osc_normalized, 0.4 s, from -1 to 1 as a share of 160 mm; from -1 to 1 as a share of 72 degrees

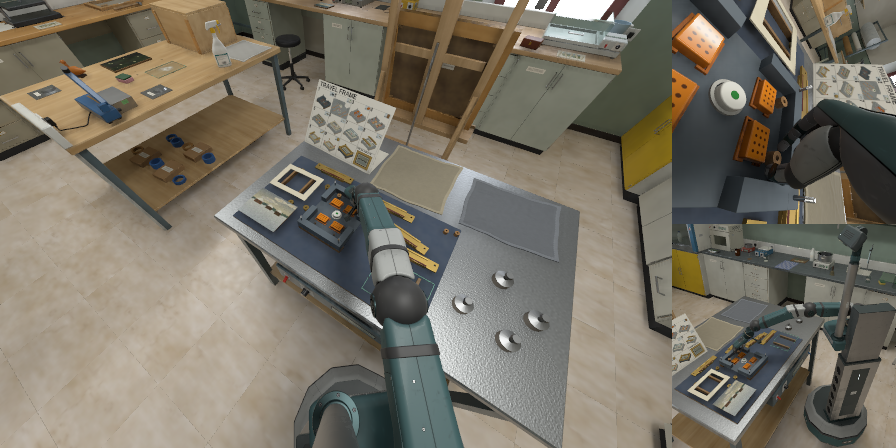R 94 809 55, 32 13 -94, -39 92 -1, 12, tips 15 28 125, 15 67 126, 6 43 72. Base. Head 84 56. Camera -53 244 770, 6 55 -83, 99 -10 0

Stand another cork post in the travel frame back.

[-0.001, -0.003, 0.107, 0.000, 0.000, 0.000, 0.66, 0.000, -0.026, 0.000, 0.001, 0.026, 0.000, 0.002, -0.001, 0.009, 0.000, 0.000, 0.000, 0.000, 0.000]
